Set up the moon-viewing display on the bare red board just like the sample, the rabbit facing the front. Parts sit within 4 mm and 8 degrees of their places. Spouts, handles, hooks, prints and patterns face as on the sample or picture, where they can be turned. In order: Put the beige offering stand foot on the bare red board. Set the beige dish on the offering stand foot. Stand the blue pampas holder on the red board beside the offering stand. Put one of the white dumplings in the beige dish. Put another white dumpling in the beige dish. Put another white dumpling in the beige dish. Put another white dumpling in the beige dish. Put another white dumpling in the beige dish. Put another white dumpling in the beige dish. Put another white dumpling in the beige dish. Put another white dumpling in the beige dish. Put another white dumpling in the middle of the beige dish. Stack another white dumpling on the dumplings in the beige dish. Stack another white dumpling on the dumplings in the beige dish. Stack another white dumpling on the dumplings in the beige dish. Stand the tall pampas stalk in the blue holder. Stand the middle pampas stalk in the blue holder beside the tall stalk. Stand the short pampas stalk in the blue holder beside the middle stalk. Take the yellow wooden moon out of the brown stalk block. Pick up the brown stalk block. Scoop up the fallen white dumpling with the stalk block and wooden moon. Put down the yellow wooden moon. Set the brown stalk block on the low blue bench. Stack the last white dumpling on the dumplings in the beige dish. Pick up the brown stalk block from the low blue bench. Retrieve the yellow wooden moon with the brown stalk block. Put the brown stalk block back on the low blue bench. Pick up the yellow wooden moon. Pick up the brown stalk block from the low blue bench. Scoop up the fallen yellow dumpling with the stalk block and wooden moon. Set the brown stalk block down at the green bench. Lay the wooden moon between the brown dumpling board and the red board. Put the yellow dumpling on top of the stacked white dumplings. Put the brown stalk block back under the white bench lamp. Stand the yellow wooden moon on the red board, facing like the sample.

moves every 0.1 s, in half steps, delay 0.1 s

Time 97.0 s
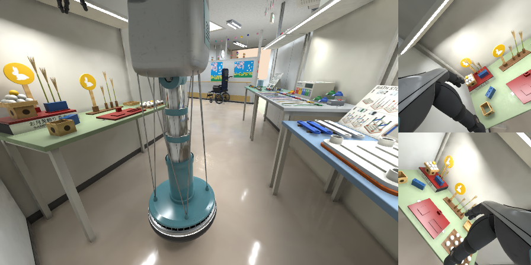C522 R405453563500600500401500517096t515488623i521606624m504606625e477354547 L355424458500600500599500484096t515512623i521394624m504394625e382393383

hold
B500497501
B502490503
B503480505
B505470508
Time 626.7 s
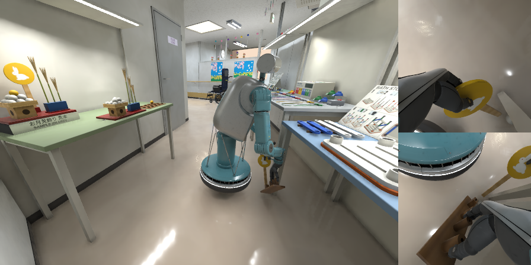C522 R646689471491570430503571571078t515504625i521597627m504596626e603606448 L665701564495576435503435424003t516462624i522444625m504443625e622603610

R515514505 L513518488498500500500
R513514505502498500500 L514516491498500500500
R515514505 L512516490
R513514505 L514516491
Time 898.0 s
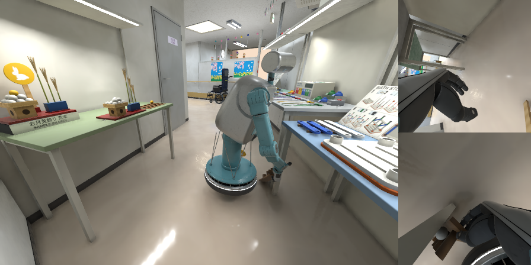C522 R658697497512549587500587451008t516537624i522560625m503559625e606603438 L646670619463586535432501427044t515483624i521423626m504424626e605574610

hold
hold
hold
Rt500529486i498485494m502486493
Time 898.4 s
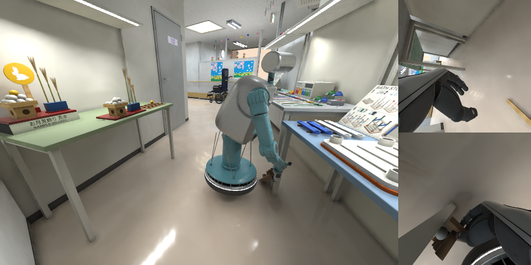C522 R658697497512549587500587451008t516537624i522560625m503559625e606603438 L647668619463586535432501427044t515483624i521423626m504424626e604573610

hold
hold
Li500499500m500500499
Lt500506501i499492501m500509495
Lt500516501i497483501m501526479
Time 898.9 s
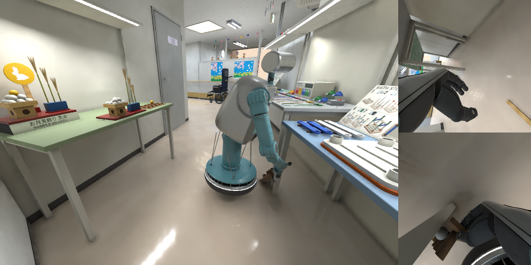C522 R658697497512549586499587451008t515537624i520560625m505560625e606603438 L647668619463586535432501427045t515483624i521423626m504424626e604573610

Lt500523500i495477499m501528465
Lt501522498i496480497m501519460
Lt501514497m501508471
hold
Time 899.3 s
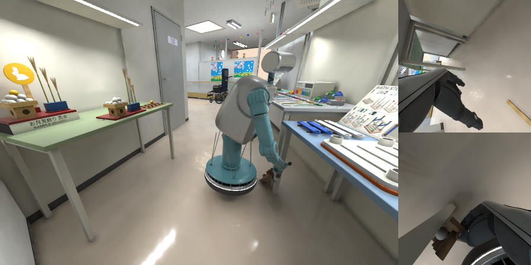C522 R658697497512549586499587451008t515537624i520560625m505560625e606603438 L647668619463586535432501427064t515506625i517399625m505454590e604573610

Lt500503499i499499499m501501494
hold
hold
L499502496500502502500i500497499
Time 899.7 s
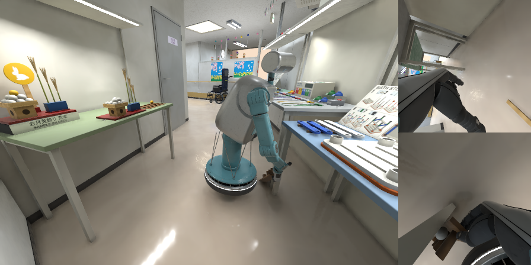C522 R658697497512549586499587451008t515537624i520560625m505560625e606603438 L647668619463586535432501427070t515512623i515397625m506456575e604573610

L495510487493504505500
L491522474484508509500
L486534458474512515500
L482544439464516519500e506504501
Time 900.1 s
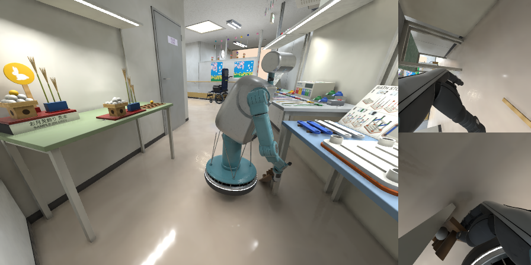C522 R658697497512549586499587451008t515537624i520560625m505560625e606603438 L646671616461586532430495429071t515513623i515396624m507456575e605574610

L475548420455520522500e502504498
L471548402447524520500e504502501
L471542388440528516500e511502504
L471532378433528511500e513502507
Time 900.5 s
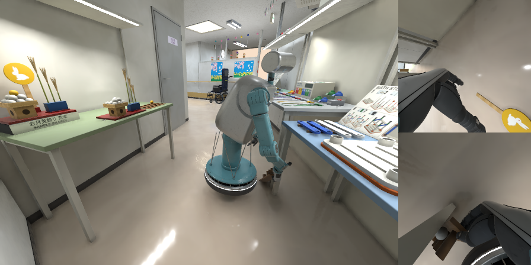C522 R658697497512549586499587451008t515537624i520560625m505560625e606603438 L640681599451587511424464446071t515512623i515396624m507456575e606575610

L475520371427526506500e513502507
L484504368427522498500e515502507
L499488375429516488500e515504505
L513476386435510479500e515504505
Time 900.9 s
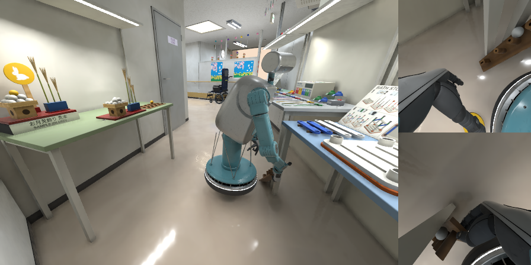C522 R658697497512549586499587451008t515537624i520560625m505560625e606604438 L635685570447582478419443486071t515512623i515396624m507456575e609575611

L526470403443502470500e517504506
L539466426450494463500e517502507
L550466453461484460500
L559470481476478458500e517504506
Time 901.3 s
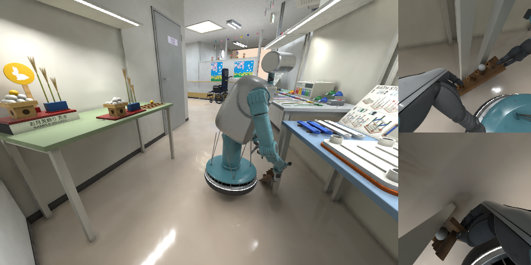C522 R658697497512549586500587451008t515537624i520560625m505560625e606603438 L640679548461575447409460510071t515512623i515396624m507456575e611576612

L561476502488474459500e515502505
L559484522500472461500e514504503
L551492539511470467500e512504502
L543496549516470473500e510502502
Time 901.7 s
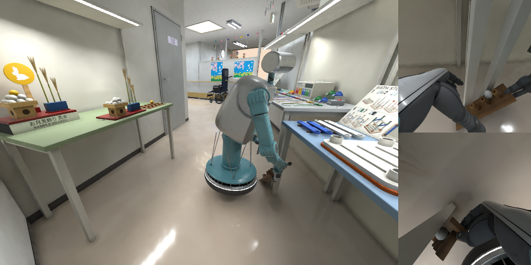C522 R658697497512549586499587451008t515537624i520560625m505560625e606603438 L654674548495576435401490496071t515512623i515396624m507456575e615577613

L534502554519474477500e508502502
L526504552520478484500e508502502
Rt502529486 L518504544519480487500e506502501
L511502535516486491500e502500500
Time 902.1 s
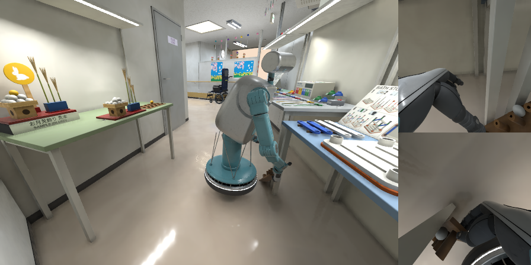C522 R658697497512549587499587451008t515537624i520560625m505560625e606603438 L663674559519582447403508477071t515512623i515396624m507456575e617577613

L505502524509492496500
L504502513504496499500
hold
hold
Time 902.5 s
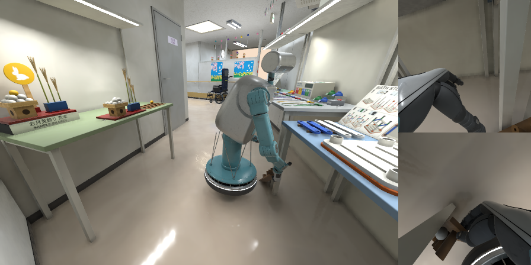C522 R658697497512549586499587451008t515537624i520560625m505560625e606603438 L665675565526585455405514471071t515512623i515396624m507456575e617577613

hold
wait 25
Rt503529486m500486494
hold
hold
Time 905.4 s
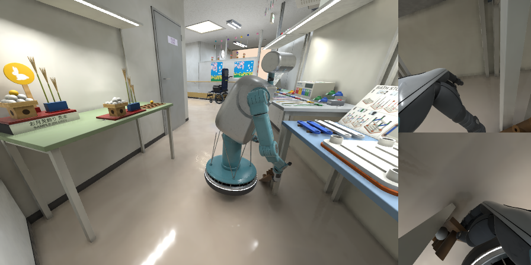C522 R658697497512549586499587451008t515537624i520560625m505560625e606603438 L665675565526585455405514471071t515512623i515396624m507456575e617577613

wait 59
Lt500493502i500503501
Lt500487501i500509501
Lt500484501i500513501
Lt500488500
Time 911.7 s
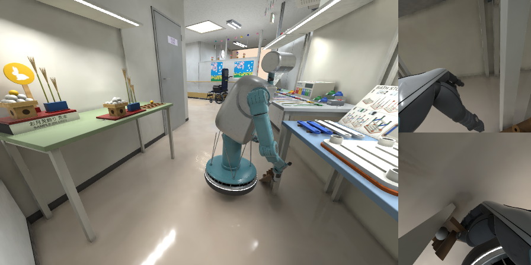C522 R658697497512549586500587451008t515537624i520560625m505560625e606603438 L665675565526585455405514471058t515503625i515403626m507456575e617577613

Lt500489500i500505499
Lt500488500i500506499
Lt500488500i500510500
Lt500496500i500510500
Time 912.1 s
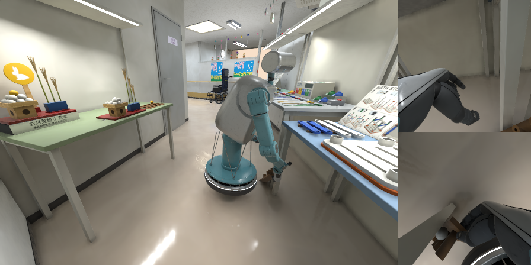C522 R658697497512549586500587451008t515537624i520560625m505560625e606603438 L665675565526585455405514471038t515488625i515413626m507456575e617577613

Lt500498500i500509500
Lt500498500i500505500
Li500503500
Lt500501500i500502500
Lt500497499i500506499m500500499
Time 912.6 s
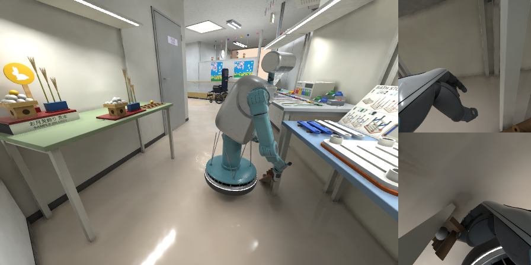C522 R658697497512549586500587451008t515537624i520560625m505560625e606603438 L665675565526585455405514471028t515483625i515424626m507456575e617577613

Lt500498500i500501500
Li500499500
Rt504529486i500485495m499486494
Lm500500501
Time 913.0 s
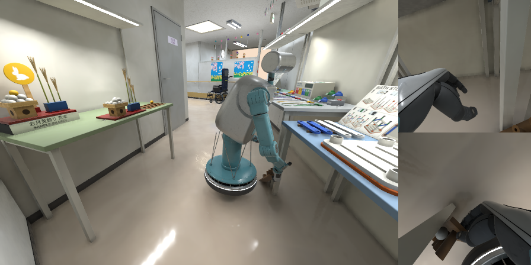C522 R658697497512549586500587451008t515537624i520560625m505560625e606603438 L665675565526585455405514471026t515482624i515426626m507456574e617577613

hold
Ri500485494m502489495
Rm502490496
L498500498
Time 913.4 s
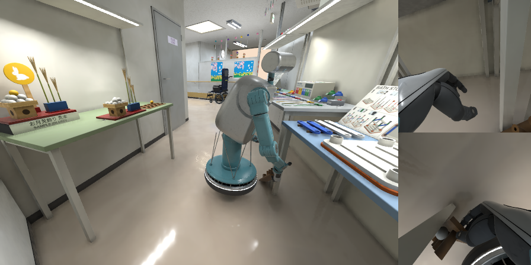C522 R657697497512549587500587451007t516537624i522560625m503559625e606603438 L665675565526585455405514471026t515482625i515425626m507456575e617577613

Ri499487495m501489495 L498502489
L496504477498500502500
L496508460495500503500
L495510446495500505500e495524476
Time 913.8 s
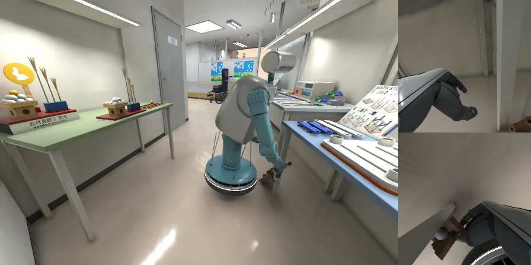C522 R657697497512549587499587451008t517537624i523560625m503559625e606603438 L664675561526585454405513471026t515482625i515425626m507456575e616578612

L494512440495500505500e493526472
L494512438495500505500e492526470
L494512440495500505500
L492512439495502505500
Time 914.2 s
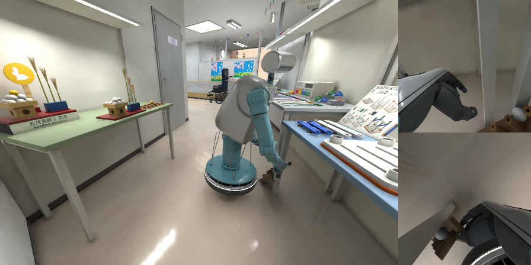C522 R657697497512549587500587451008t517537624i523560625m503559625e606603439 L663678548523584451405509470026t515482625i515425626m507456575e614583607

L492512439495502505500
L494514440495500505500
L495516442497500505500
L495520444497500504500
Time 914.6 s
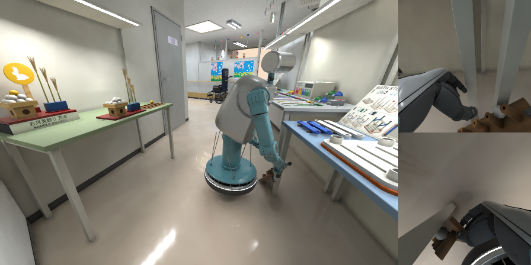C522 R657697497512549587500587451008t517537624i523560625m503559625e606603439 L662681535520583448404504471026t515482625i515425626m507456575e612589599

L496522450
L498522461
L500518471
L500514478
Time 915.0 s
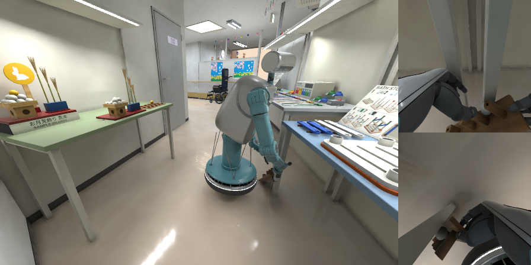C522 R657697497512549587500587451008t517537624i523560625m503559625e606603439 L661685526519583447404503471026t515482625i515425626m507456575e612594590

Rt501529486i498486495 L500508488
L499504496
hold
hold
L502506498
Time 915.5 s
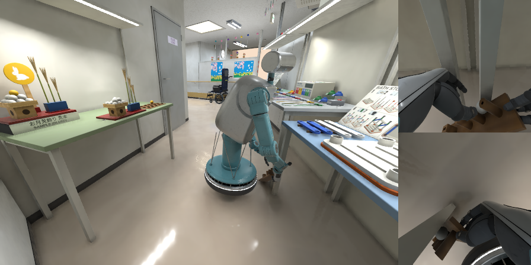C522 R658697497512549587500587451008t516537624i522560625m503559625e606603439 L661687523519583447404503471026t515482625i515425626m507456575e613596587

L503512495500502502500
L502514490
L502516490
L504518491
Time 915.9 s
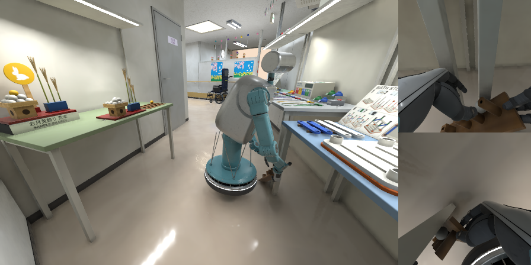C522 R658697497512549587500587451008t516537624i522560625m503559625e606603438 L661689522518583447404502472026t515482625i515425626m507456575e614597586

L504516491
L504514493
L503514495
L503512495
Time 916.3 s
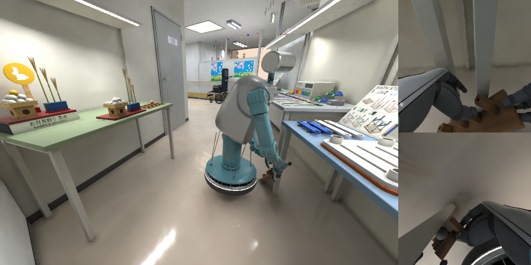C522 R658697497512549587500587451008t516537624i522560625m503559625e606603438 L662692520518583447404502471026t515482625i515425626m507456575e616599582

L503512495
Ri498485494m501488494 L504512493
L503512495
L503512496
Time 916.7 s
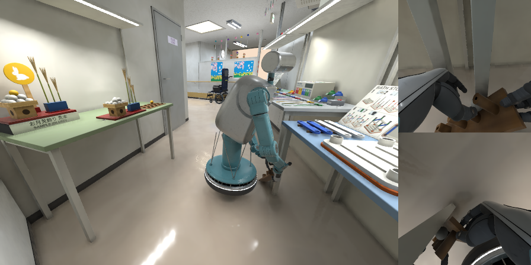C522 R658697497512549587500587451008t516537624i522560625m503559625e606603438 L663695519518583447404502471026t515482625i515425626m507456575e617601580

L503510495
hold
hold
hold
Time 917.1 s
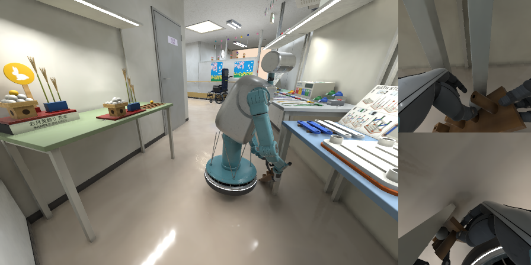C522 R658697497512548587500587451008t516537624i521560625m503559625e606603439 L663697518518583447404502471026t515482625i515425626m507456575e619602578

L500502500
L502506498
L503508496
L503508495
L501508494
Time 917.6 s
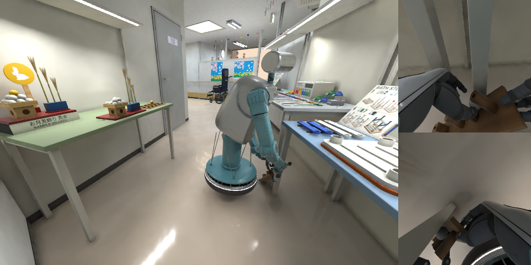C522 R658697497512548587500587451008t516537624i521560625m503559625e606603438 L663698518518583447404502471026t515482625i515425626m507456575e620602577

Rt500529486i499484494 L501510494
L503510495
L503510496
L502508498
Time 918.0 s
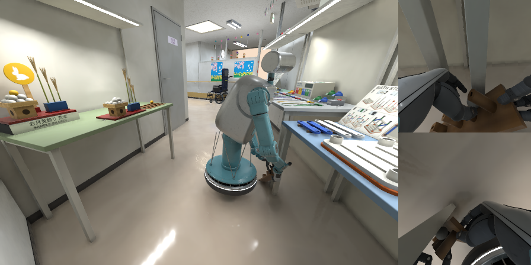C522 R658697497512549587500587451008t515537624i521560625m503559625e606603438 L664700517518583447404502472026t515482625i515425626m507456575e621603574

L500506498
hold
L500500498
hold
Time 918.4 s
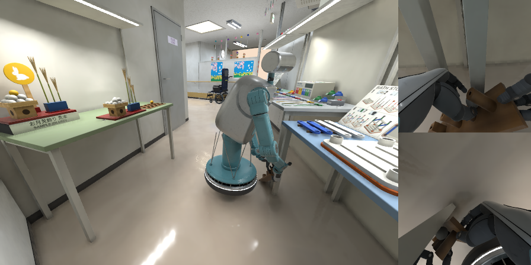C522 R658697497512549587500587451008t515537624i521560625m503559625e606603438 L664701516518583447404502471026t515482625i515425626m507456575e622604573

hold
L500504498
L502506498
L503508496
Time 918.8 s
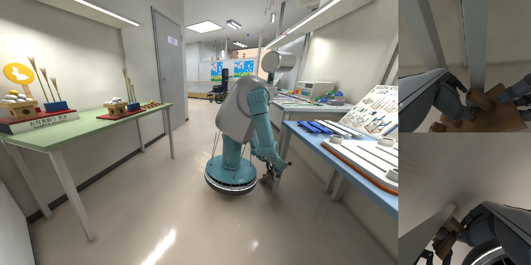C522 R658697497512549587500587451008t515537624i521560625m503559625e606603439 L664702516518583447404502471026t515482625i515425626m507456575e622604572

L501508496500498500500
L503508495
L503510495
L503508495
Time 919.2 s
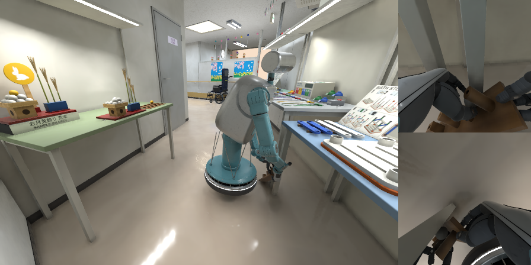C522 R658697497512549587500587451008t515537624i521560625m503559625e606603439 L665703515518583447404502471026t515482625i515425626m507456575e624605570

L501506496
L500504498
hold
hold
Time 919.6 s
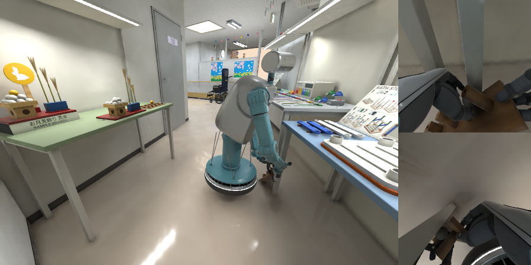C522 R658697497512549587500587451008t515537624i521560625m503559625e606603439 L665705514518583447404502471026t515482625i515425626m507456575e625605568

Lt500497500i500503500
Lt500491500i500509500
L500502500t500498500i500502500
Lt500493499i500506499m500500498
Lt500490498i501509498m500500497
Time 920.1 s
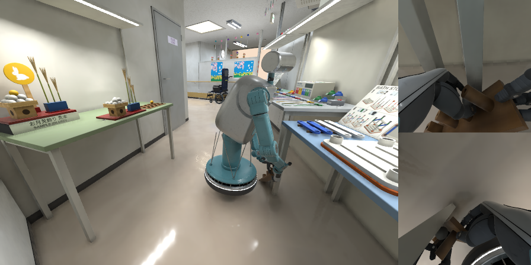C522 R658697497512549587500587451008t515537624i521560625m503559625e606603438 L665705514518583447404502471019t515477625i515429626m507456575e625605568

Rt500528486i500484493 Lt500489498i501510498m500500497
Lt501489498i501511498m500500497
Lm500500497
Lm500500497
Lm500500497
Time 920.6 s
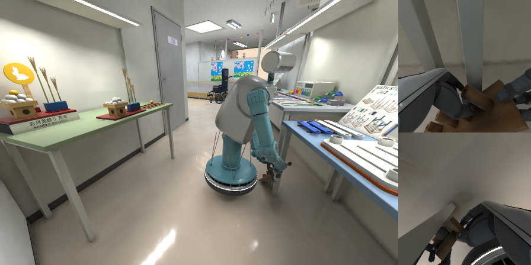C522 R657697497512549587499587451008t515537624i522560625m503559625e606603438 L665705514518583447404502471018t515476625i515431626m507456570e625605567

hold
Lm500500497
hold
Lm500500497
hold
Lm500499498
hold
L500500500
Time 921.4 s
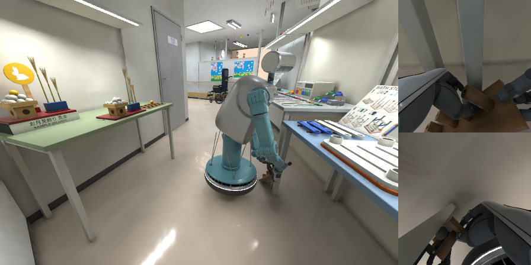C522 R658697497512549587499587451008t515537624i522560625m503559625e606603439 L665705514518583447404502471018t515476625i515431626m507455563e625605567

L500498500
L500494502
L497492504
L497490504
L499490506
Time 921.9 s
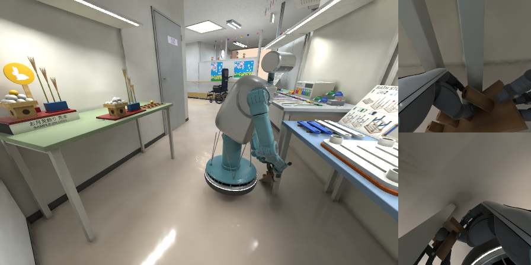C522 R658697497512549587500587451008t515537624i522560624m503559624e606603439 L665704515518583447404502471018t515476625i515431626m507455563e624605569

L497490505
L496486507
L494480509
L494478511e488490530
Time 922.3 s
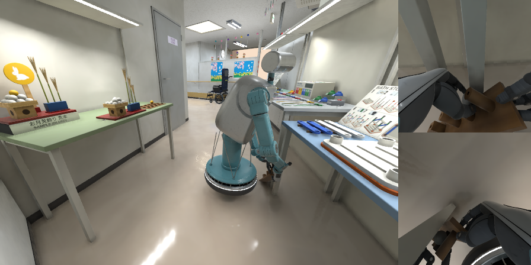C522 R658697497512549587500587451008t515537624i522560624m503559624e606603439 L664702516518583447404502471018t515476625i515431626m507455563e622604572

L494476511
L494476511
L494476511
L494476511
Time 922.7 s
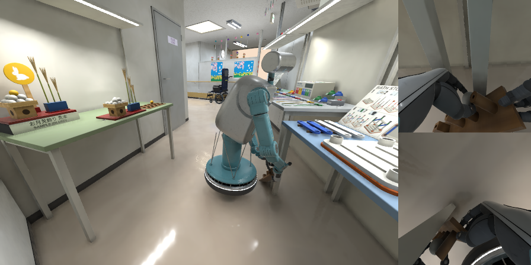C522 R658697497512549587500587451008t515537624i522559624m503559624e606603438 L663697518518583447404502471018t515476625i515431626m507455563e619602578

L494476511
L495476515t500492498i501507498m500500499
L496476518t500495499
L497480516t499507502i499493502m500501502
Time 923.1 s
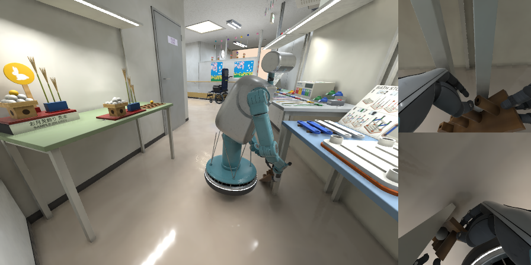C522 R658697497512549587499587451008t515537624i522559624m503559625e606603438 L662692521518583447404502471003t516466622i516441623m507455563e615599583

L498490510t500506502i499494502m499502512
Lt499506502i498494502m500501507
L500500500i499499501
L500500500t500502500i500498500m500500502
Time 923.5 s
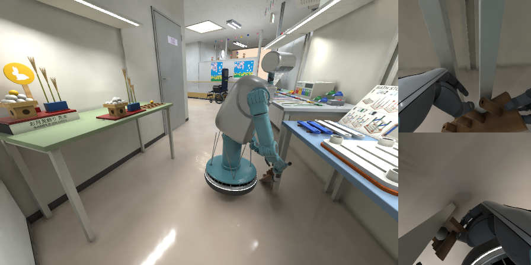C522 R658697497512549587499587451008t515537624i522559624m503559625e606603438 L661689523518583447404502471008t515470624i516436625m506457571e614597586

L499500496t500507500i500494500m500500502
L498502491t500511500i500490500
Rt501529486i498484494m502487494 L498502491m500500502
L499500496
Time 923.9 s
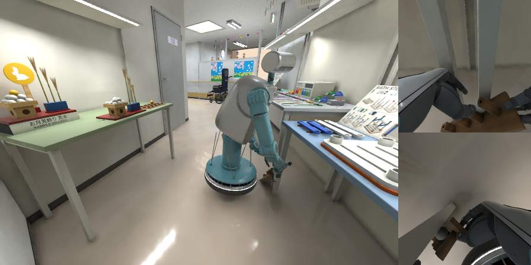C522 R658697497512549587499587451008t515537624i522559624m503559625e606603438 L661689522518583447404502471021t515478624i515428626m507457572e614597585

L498500498500502500500
hold
L500500500
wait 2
L502508498
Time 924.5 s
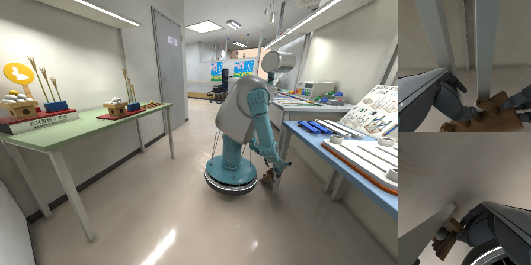C522 R657697497512549587499587451008t515537624i522559625m504559625e606603438 L661689522518583447404502472026t515482624i515425626m507457574e614597585

L503514495
L506518489
L506520489
Rt502529486 L506522489
